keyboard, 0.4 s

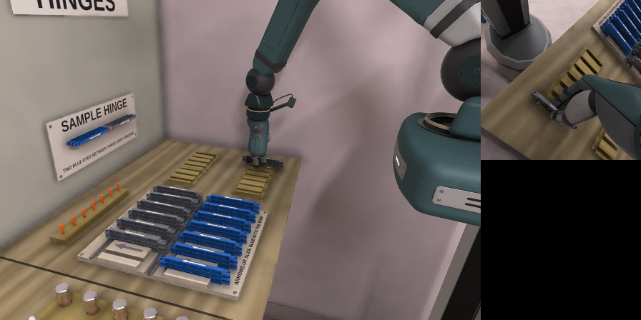R 82 383 866, 16 80 58, -21 60 -77, 5, tips 15 35 125, 24 56 125, 6 55 125. Base. Camera 414, 2 41 91, 100 -4 0

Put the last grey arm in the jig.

> a1 r3 s1 x5 middle 0 -1 -1
